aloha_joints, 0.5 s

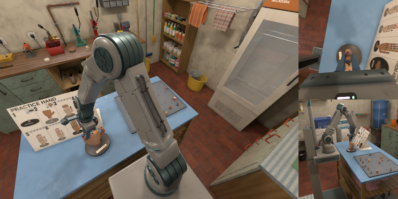R joints -5 28 25 120 16 31 -93, 426 254 163, -9 33 -94, 96 28 0, 18. Torso joints 606. Base. Camera -10 109 777, 58 -35 -74, -51 -86 0
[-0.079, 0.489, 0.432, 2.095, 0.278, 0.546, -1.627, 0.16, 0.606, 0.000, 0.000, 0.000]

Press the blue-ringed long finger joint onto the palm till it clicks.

[-0.085, 0.527, 0.429, 2.093, 0.272, 0.512, -1.631, 0.00, 0.605, 0.000, 0.000, 0.000]
